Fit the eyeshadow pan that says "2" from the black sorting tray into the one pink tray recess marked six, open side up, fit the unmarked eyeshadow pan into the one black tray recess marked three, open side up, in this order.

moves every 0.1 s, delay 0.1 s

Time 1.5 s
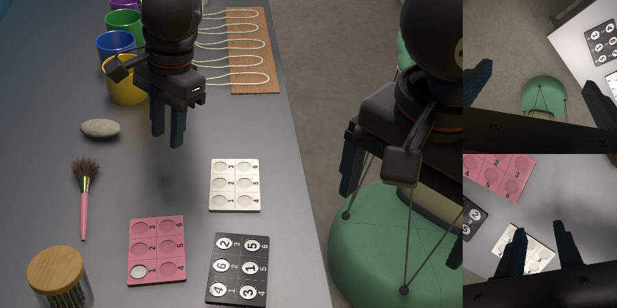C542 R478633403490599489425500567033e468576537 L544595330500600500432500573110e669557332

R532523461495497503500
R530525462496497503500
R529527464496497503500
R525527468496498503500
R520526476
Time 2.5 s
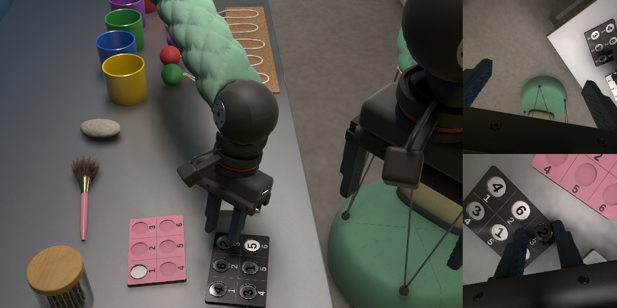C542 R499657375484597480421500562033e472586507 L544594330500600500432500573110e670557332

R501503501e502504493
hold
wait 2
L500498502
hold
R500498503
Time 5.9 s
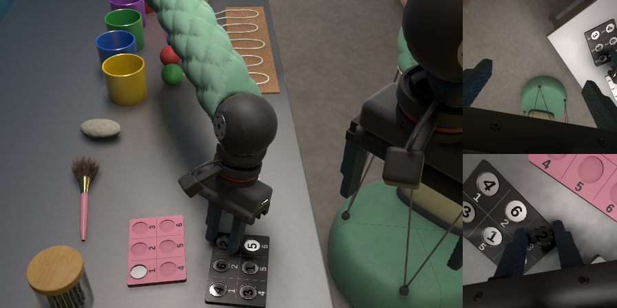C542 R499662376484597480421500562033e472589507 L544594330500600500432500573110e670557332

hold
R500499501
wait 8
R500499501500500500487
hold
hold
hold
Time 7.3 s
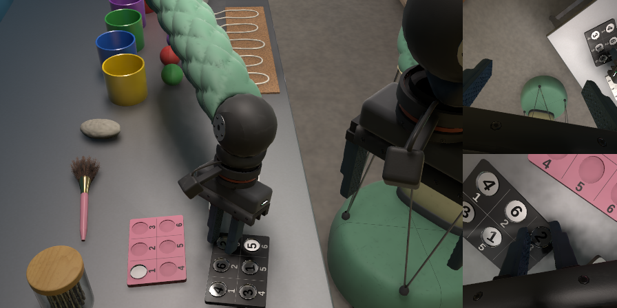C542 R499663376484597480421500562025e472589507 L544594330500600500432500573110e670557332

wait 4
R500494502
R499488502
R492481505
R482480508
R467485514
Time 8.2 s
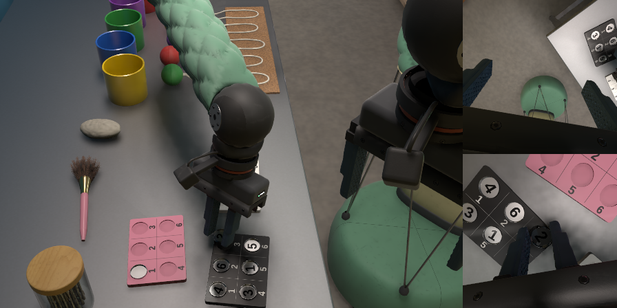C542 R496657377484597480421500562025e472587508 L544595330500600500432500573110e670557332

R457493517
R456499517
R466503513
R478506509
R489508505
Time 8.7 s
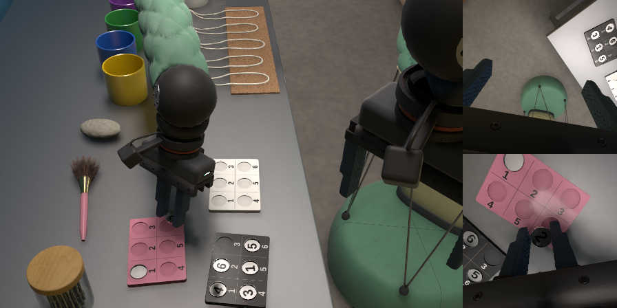C542 R477656384484597480421500562025e469588520 L544594330500600500432500573110e670557332

R496508503
R499506502
R500504501
R500502501
hold
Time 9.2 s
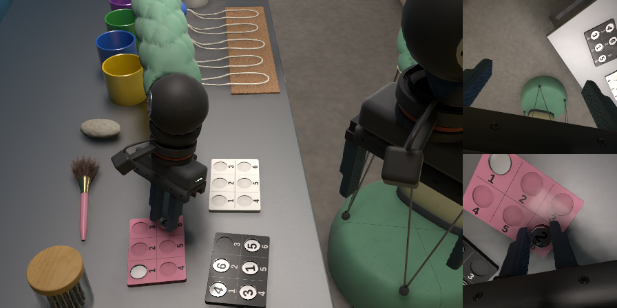C542 R475661385484597480421500562025e469590521 L544594330500600500432500573110e670557332

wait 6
R500499501
R500500501
R500501501
R500502501
hold
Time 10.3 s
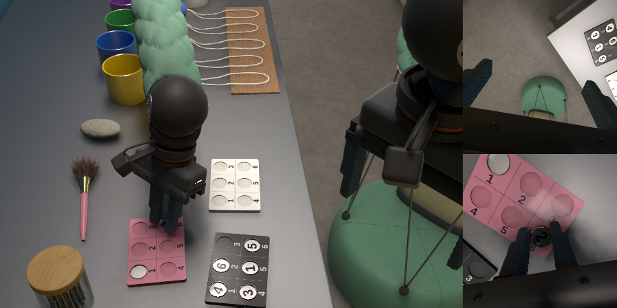C542 R475661385484597480421500562025e468591521 L544594330500600500432500573110e670557332

R501501501
hold
R501500501
R500500501
Re501503494
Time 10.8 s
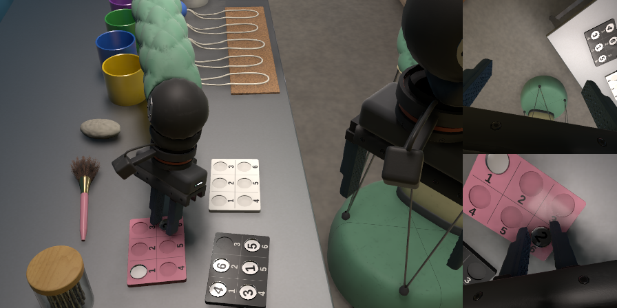C542 R475662385484597480421500562025e468591521 L544594330500600500432500573110e670557332

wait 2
R501499501
hold
R500498501
hold
R500498501500500500510
R501498501500500500508
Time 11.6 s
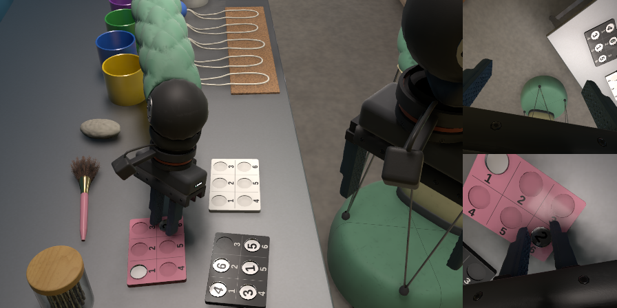C542 R475663385484597480421500562025e468591521 L544594330500600500432500573110e670557332

hold
hold
hold
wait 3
R500494501
R499488500
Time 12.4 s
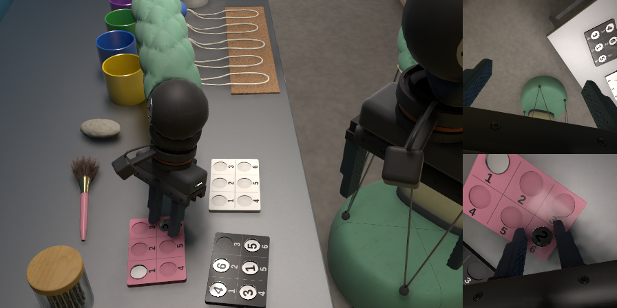C542 R475662385484597480421500562033e469591521 L544594330500600500432500573110e670557332

R497481494
R494478484
R489484470
R486492458
R486500460
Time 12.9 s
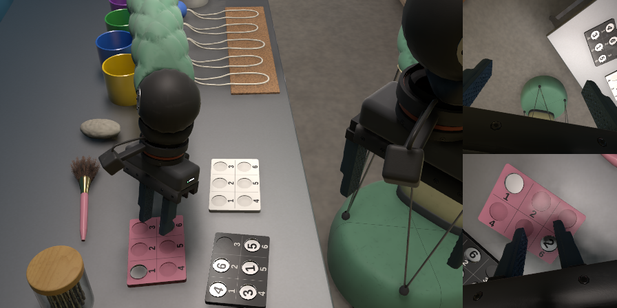C542 R472655377484597480421500562033e470588514 L544594330500600500432500573110e670557332

R489503468 L501499501
R492506480
R496508491 L501497503
R498508497
R499506500e504505490
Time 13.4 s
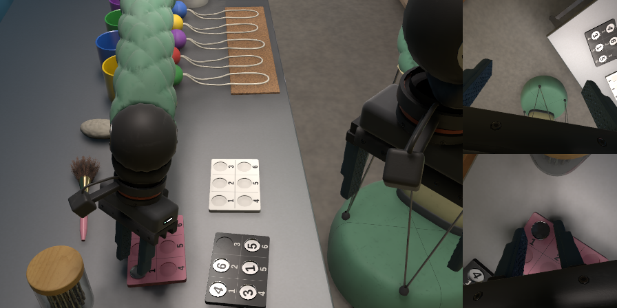C542 R466657363484597480421500562033e474591501 L544595330500600500432500573110e670557332

R500503501e503506493
R500501501e503506492
R500501501e503507492
hold
hold
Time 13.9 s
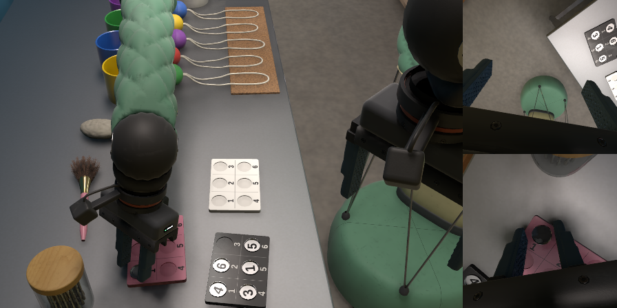C542 R466660362484597480421500562033e475591500 L544595330500600500432500573110e670557332

hold
hold
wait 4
R501499502
R501502501
R500503501
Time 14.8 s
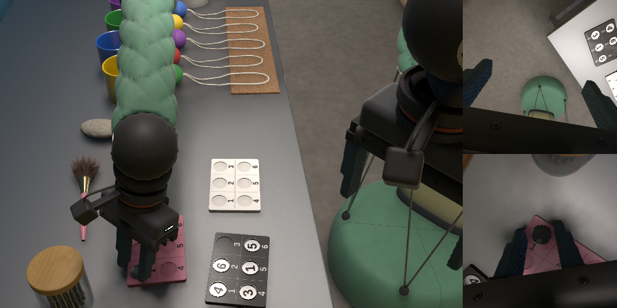C542 R466660362484597480421500562033e475591500 L544595330500600500432500573110e670557332

R500503501
R500502502
R500501502
R500500501
R500500501
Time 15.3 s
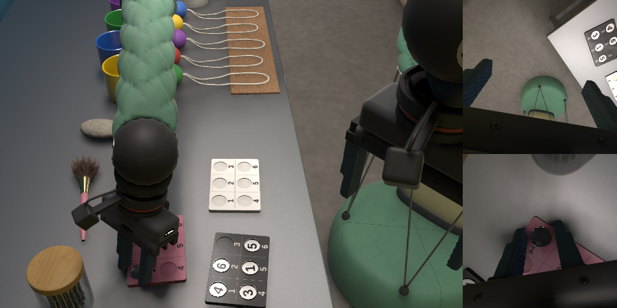C542 R466662362484597480421500562033e475592500 L544595330500600500432500573110e670557332

hold
hold
R500498502
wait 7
R500499501500500500487
hold
hold
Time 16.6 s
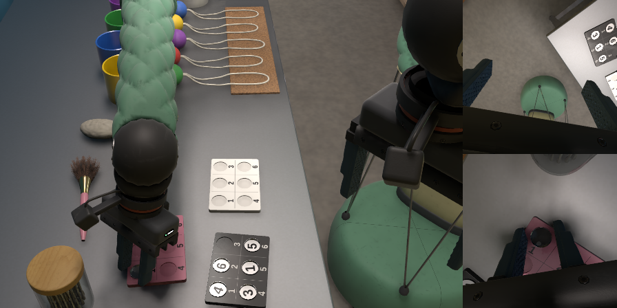C542 R466663362484597480421500562026e475592500 L544595330500600500432500573110e670557332

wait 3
R501494501
R502488502
R509482505
R518481510
R531485515
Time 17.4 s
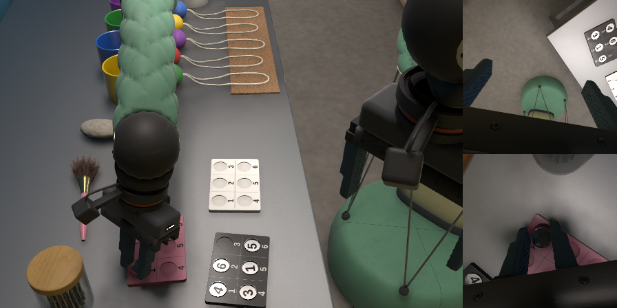C542 R467659363484597480421500562025e475590500 L544595330500600500432500573110e670557332

R542491520
R548497521
R548500521
R540503519
R532505515e500503499
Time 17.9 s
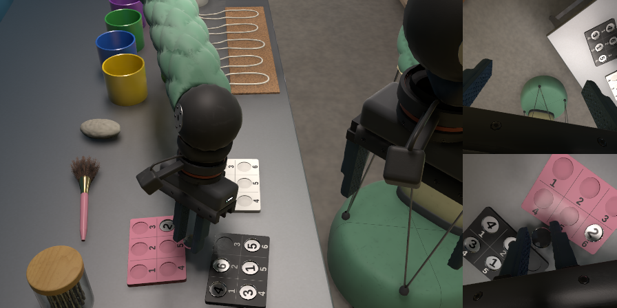C542 R488655371483597480421500562025e473587506 L544594330500600500432500573110e670557332

R520507510e501504496
R512508506
R505507503
R502506502
R501504502
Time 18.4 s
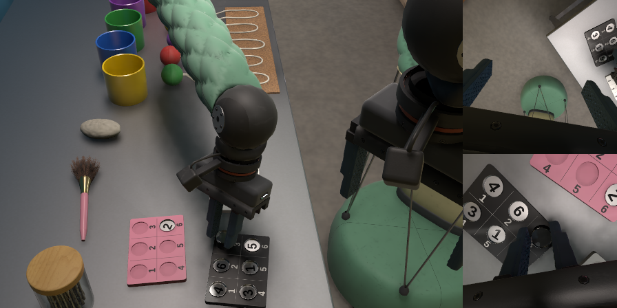C542 R499659375484597480421500562025e473587507 L544595330500600500432500573110e670558332

R500502502
R500500501
hold
hold
hold
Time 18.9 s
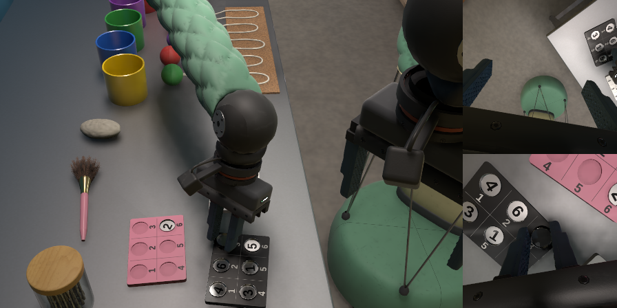C542 R499661376484597480421500562025e472588507 L544595330500600500432500573110e670558332

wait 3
R500499501
R500500501
R500501502
R500502502
R500501501499500500500
R501500501
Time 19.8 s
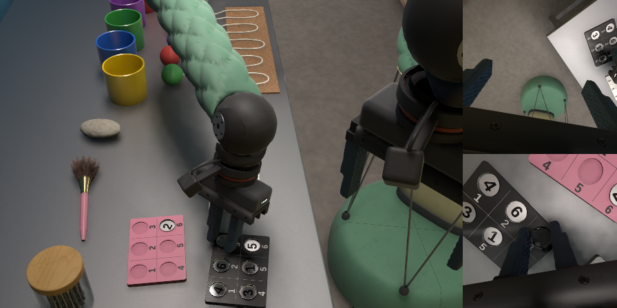C542 R499662376484597480421500562025e472588507 L544595330500600500432500573110e670558332

R501500501
R500500502
R500500502
R500500501
hold
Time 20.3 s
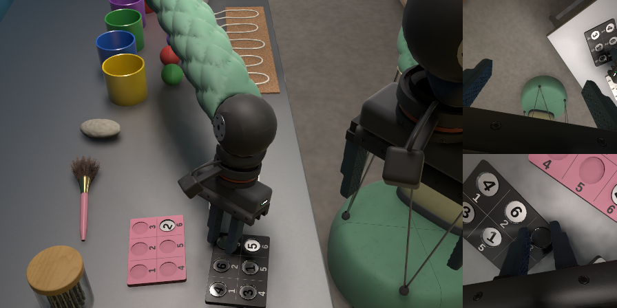C542 R499663376484597479421500562025e472589507 L544595330500600500432500573110e670558332

R500498501
hold
hold
R500498501500500500510
R500498501500500500508
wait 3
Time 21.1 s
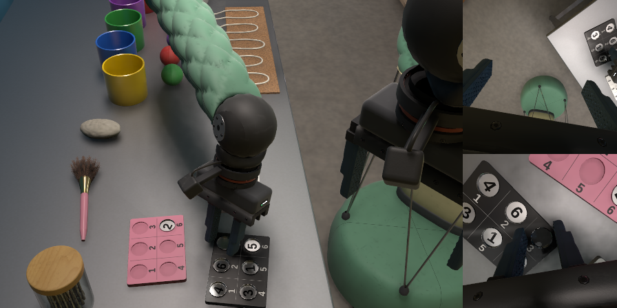C542 R499663375484597480421500562033e472589507 L544595330500600500432500573110e670558332

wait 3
R501492502
R501485502
R502475503
R504467505
R507460509
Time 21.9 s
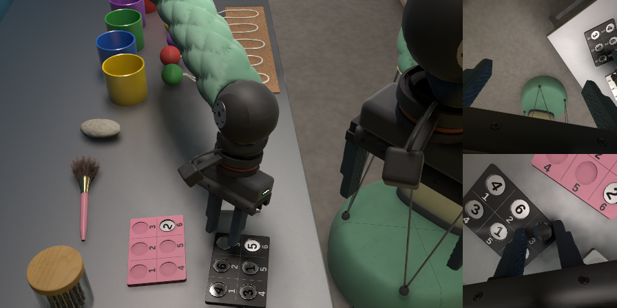C542 R499655376484597480421500562033e472586508 L544595330500600500432500573110e670558332

R510457512
R512463513e502484502
R512471511
R509481510
R507487508
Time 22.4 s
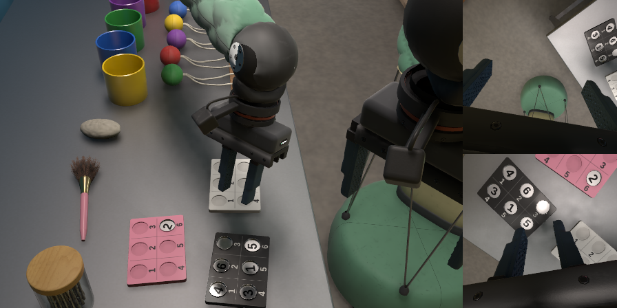C542 R505637381484597479421500562033e473576512 L544594330500600500432500573110e670558332

R504494505
hold
R500498501
hold
hold
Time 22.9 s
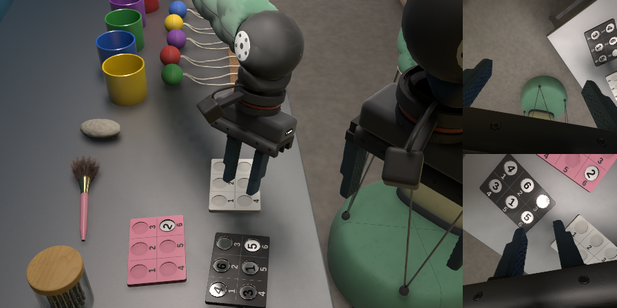C542 R506635382484597480421500562033e473575513 L544595330500600500432500573110e670558332

hold
hold
hold
hold
hold
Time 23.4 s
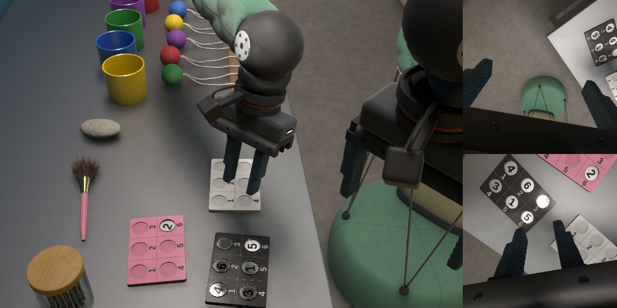C542 R506635382484597480421500562033e473575513 L544595330500600500432500573110e670558332

done
